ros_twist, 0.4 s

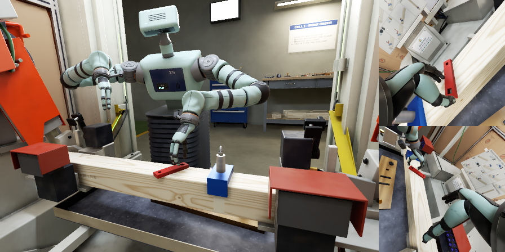R 527 -111 798, -1 0 -100, 82 58 -1, 81, tips 13 -10 103, 18 89 104, 3 90 105. L 600 205 629, -2 0 -100, -98 18 2, 47, tips 13 -10 104, 18 -69 105, 3 -69 105. Base. Camera 1166 414 870, -93 -29 -21, -28 96 -4

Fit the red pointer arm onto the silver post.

right_twist: {linear: {x: 0.000, y: 0.000, z: 0.000}, angular: {x: 0.00, y: 0.00, z: 0.00}}
right_gripper: {position: 0.081}
right_thumb: {thumb_x: 0.000, thumb_y: 0.000, thumb_z: 0.000}
right_index: {index_x: 0.000, index_y: 0.000, index_z: 0.000}
right_middle: {middle_x: 0.000, middle_y: 0.000, middle_z: 0.000}
left_twist: {linear: {x: 0.001, y: 0.000, z: 0.009}, angular: {x: 0.01, y: -0.01, z: 1.92}}
left_gripper: {position: 0.047}
left_thumb: {thumb_x: 0.000, thumb_y: 0.000, thumb_z: 0.000}
left_index: {index_x: 0.000, index_y: 0.000, index_z: 0.000}
left_middle: {middle_x: 0.000, middle_y: 0.000, middle_z: 0.000}
cmd_vel: {linear: {x: 0.000, y: 0.000}, angular: {z: 0.000}}
